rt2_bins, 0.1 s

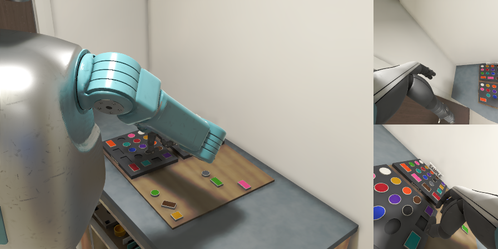R 456 -269 55, 2 -2 -100, 67 -74 3, 15, tips 17 26 107, 17 68 108, 7 44 74. L 473 -8 598, 0 0 -100, -100 0 0, 96, tips 15 12 123, 21 -106 124, 4 -106 125. Base. Camera -668 -440 830, 86 7 -51, 10 -99 3

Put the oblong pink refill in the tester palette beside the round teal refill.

0 122 110 128 128 128 128 217 128 128 128 128 128 128 128 128 128 128 128 128 128 128 128 0 128 128 128 128 128 128 128 128 128 128 128 128
